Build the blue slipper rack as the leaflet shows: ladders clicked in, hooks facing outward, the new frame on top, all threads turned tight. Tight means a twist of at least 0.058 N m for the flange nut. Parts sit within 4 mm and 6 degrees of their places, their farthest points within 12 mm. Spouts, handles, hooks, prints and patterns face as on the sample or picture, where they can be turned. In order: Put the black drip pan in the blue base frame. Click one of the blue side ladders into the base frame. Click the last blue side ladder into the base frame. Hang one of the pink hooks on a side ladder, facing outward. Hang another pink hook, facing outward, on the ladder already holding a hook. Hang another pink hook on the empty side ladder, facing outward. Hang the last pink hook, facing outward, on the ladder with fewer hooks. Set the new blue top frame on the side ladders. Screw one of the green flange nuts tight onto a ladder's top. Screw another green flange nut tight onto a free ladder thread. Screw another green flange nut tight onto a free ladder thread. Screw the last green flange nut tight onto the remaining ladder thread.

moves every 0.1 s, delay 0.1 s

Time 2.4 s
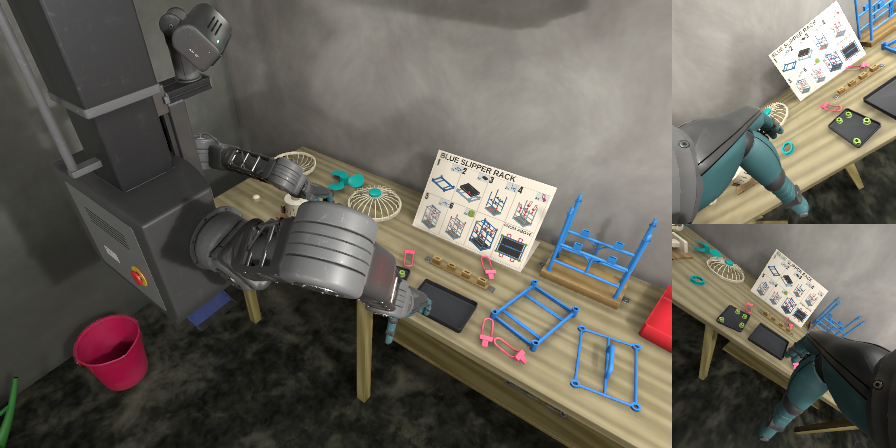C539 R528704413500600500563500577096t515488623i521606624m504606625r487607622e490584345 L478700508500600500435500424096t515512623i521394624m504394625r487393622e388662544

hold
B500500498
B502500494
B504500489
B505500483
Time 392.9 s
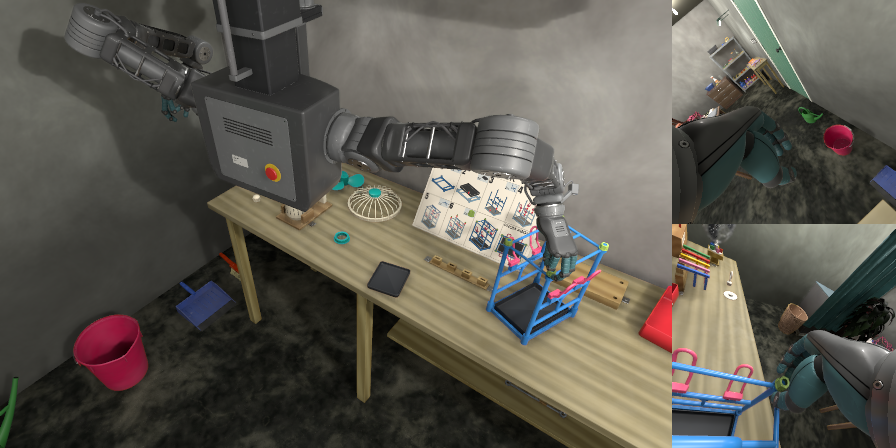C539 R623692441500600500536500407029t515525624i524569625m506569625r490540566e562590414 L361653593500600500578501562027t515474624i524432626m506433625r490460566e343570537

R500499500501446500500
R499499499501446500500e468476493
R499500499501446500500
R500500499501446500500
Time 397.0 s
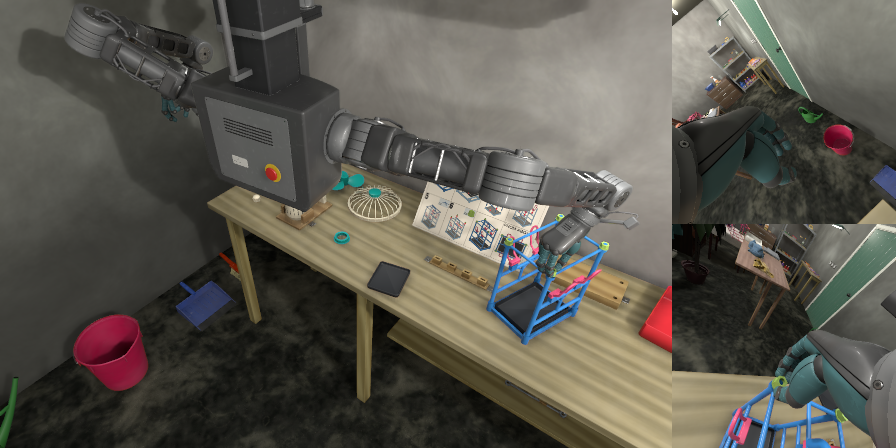C539 R623692441500600500402500482012t515533624i524560625m507560625r490542556e572611418 L361653593500600500578501562027t515474624i524432626m506433625r490460566e343570537

R500500499500554499500
R500500499499554499500e483491485
R500500499500554500500
R499500499500555500500
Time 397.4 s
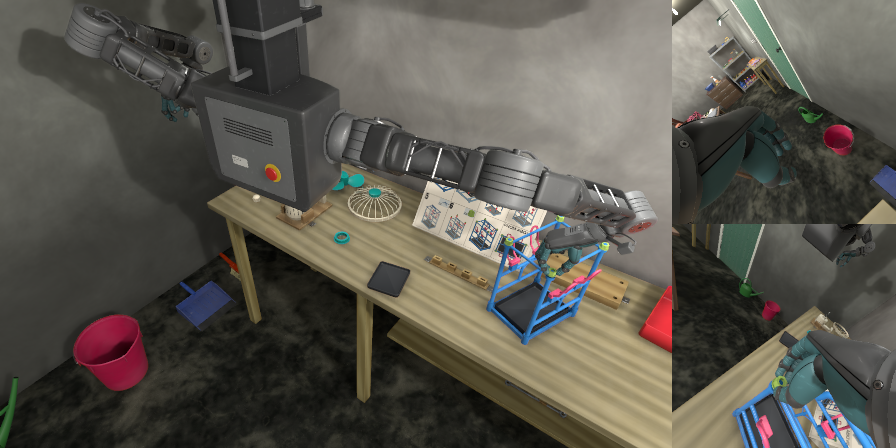C539 R623692441500600500420500559012t515533624i524560625m507560625r490542556e566607412 L361653593500600500578500562027t515474624i524432626m506433625r490460566e343570537

R499500499500555499500e467483478
R499500499500554499500
R499500499500554499500
R498500500500554499500
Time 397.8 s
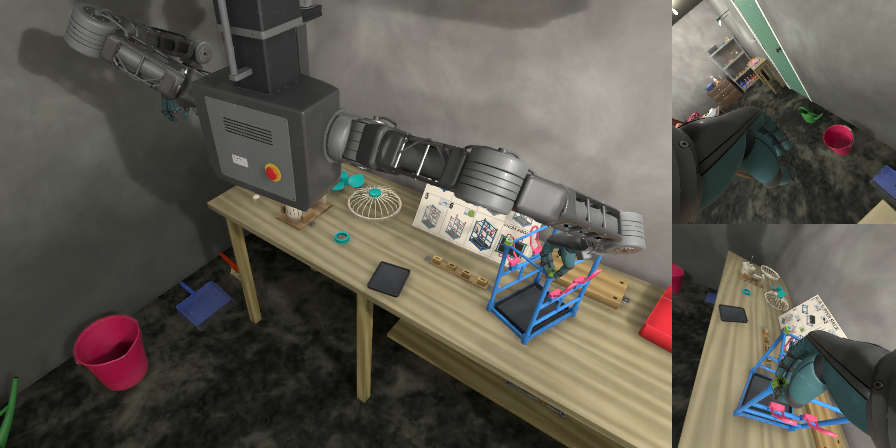C539 R624692440500600500489500599012t515533624i524560625m507560625r490542556e553599404 L361653593500600500578501562027t515474624i524432626m506433625r490460566e343570537

R498500500500554499500e467473493
R498500500500554500500
R498500500500554500500
R499500501499553499500
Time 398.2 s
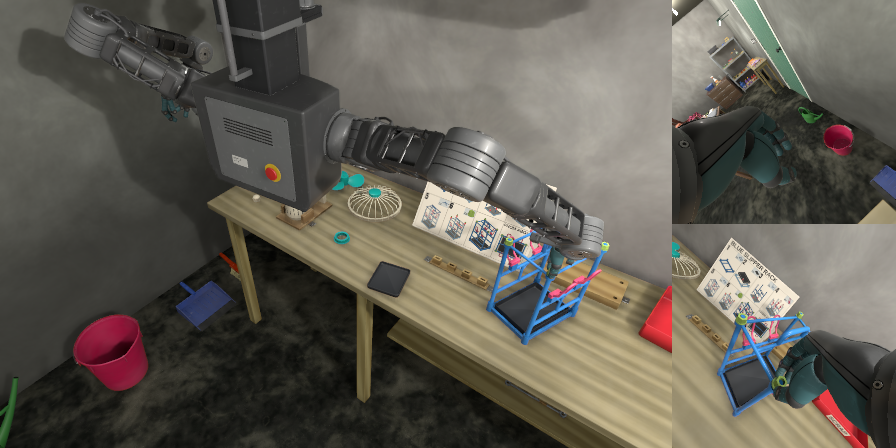C539 R623692440499600501565500576012t515533624i524560625m507560625r490542556e543585405 L361653593500600500578501562027t515474624i524432626m506433625r490460566e343570537

R499499501499551499500
R499499501500549499500
R500499501500549500500m499492496r500501500
R500499500500549500500
